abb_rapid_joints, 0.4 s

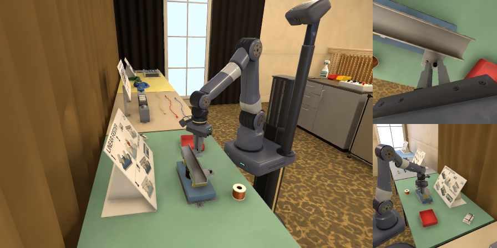R joints -8 21 100 0 60 168, 432 50 120, 0 0 -100, 34 -94 0, 15. Torso joints 492. Base. Camera 900 779 586, -45 -81 -38, -88 48 2
MoveAbsJ [-7.7,20.5,99.6,-0.3,59.8,168.1], vmax, fine, tool0;
g_MoveTo 14.7;
Set_torso [491.5];
Set_base [0.0,0.0,0.0];

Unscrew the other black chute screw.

MoveAbsJ [-7.6,20.5,99.7,-0.3,59.5,132.8], vmax, fine, tool0;
g_MoveTo 0.0;
Set_base [0.1,-0.2,0.0];
